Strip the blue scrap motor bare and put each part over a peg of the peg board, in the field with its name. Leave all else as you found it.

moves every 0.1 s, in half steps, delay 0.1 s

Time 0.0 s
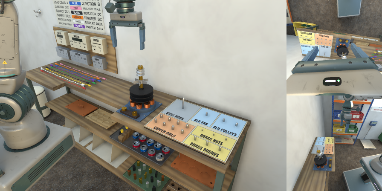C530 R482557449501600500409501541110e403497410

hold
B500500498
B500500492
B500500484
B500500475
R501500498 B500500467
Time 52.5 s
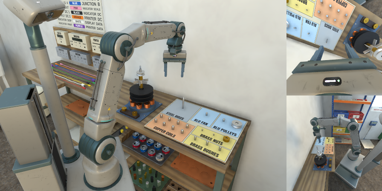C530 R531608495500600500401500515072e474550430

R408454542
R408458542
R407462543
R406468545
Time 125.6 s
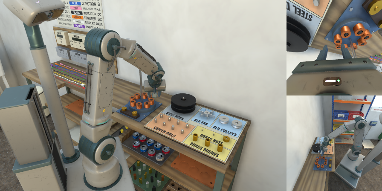C530 R507645508499586551400500498045e465545419

R487526518500502500500
R498516504500502500500
hold
hold
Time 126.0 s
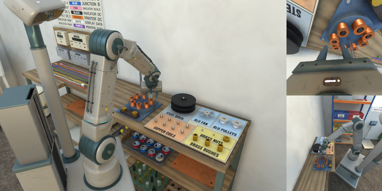C530 R505649512500587550400500500045e466547423

hold
hold
R498508499e496502507
R498518499
R498528499
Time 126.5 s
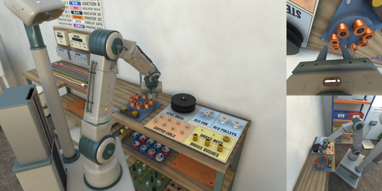C530 R504650512500587550400500500045e466547424

R501532498502500501500
R500530500
R500522500
R500512500
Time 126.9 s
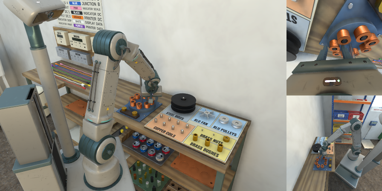C530 R504657512500586551400500500045e469548427

hold
hold
R500498500500500500475
hold
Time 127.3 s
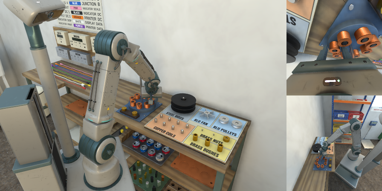C530 R504658512500586551400500500045e469549427

hold
R500500500
R500498500
R500488500
R500472500
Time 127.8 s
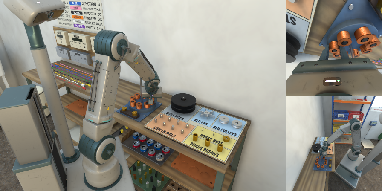C530 R504657512500586551400500500033e469548427

R501448498
R504432493
R514442471500498500500
R527464449
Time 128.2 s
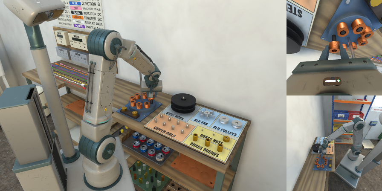C530 R505646511500586551400500499033e465546423

R543484427500496500500
R550496413500494500500
R552504408500494500500
R553506406500494500500
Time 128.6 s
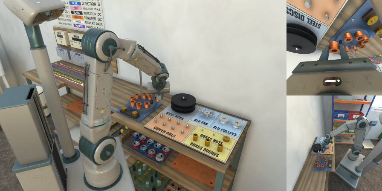C530 R514643495498586551400500496033e463544415

R553504406498494499500
R553504406498494499500
R553504406
R553506406500496500500
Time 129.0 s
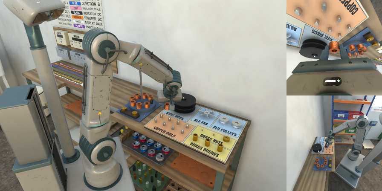C530 R525644475496586550400500492033e464544410

R553506406500494500500
R551510409500494500500
R544524424500496500500
R534536441500496500500
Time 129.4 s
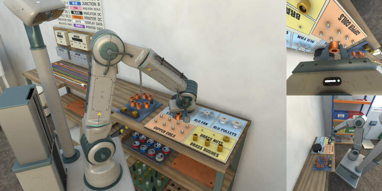C530 R536646455494586550401500488033e469545409

R519538465e533510514
R507530486
R500516500498500499500
hold
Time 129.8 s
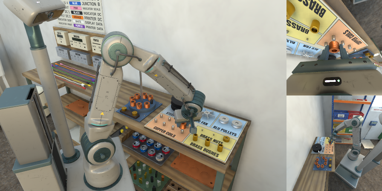C530 R540654449493586550401500486033e476547411

hold
hold
R498508499
R498520499
R500528500
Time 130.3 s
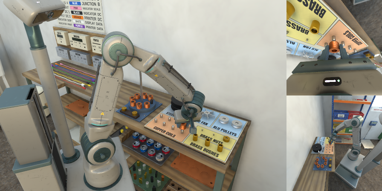C530 R540654449494587549401500486033e477547411

R501532498
R501530498
R500524500500500500510
R500512500500500500509
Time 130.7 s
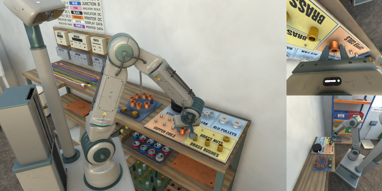C530 R540661448493587550401500486033e481549413

R500504500
hold
hold
hold
R500488500
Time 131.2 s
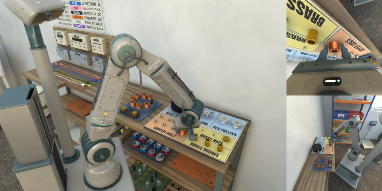C530 R540663449493587550401500486042e483549413

R500474500
R499454502
R496442509500498500503
R484450532500492500500
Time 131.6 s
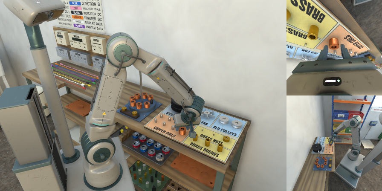C530 R540657449493587550401500486042e479548412

R470468557500486500500
R462482577500480500500
R455488587500478500500
R452492592500478500500
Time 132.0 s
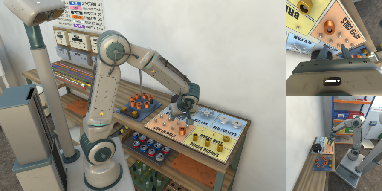C530 R534649459489587549403500477045e473546412

R452490592500478500500
R452490592502476501500
R453490591502476501500
R455490591500476500500
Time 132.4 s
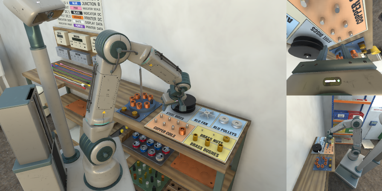C530 R524647479481587546408500461045e473547417

R452490592500476500500
R452492592500478500500e505512545
R453490591500478500500
R452490592502476501500
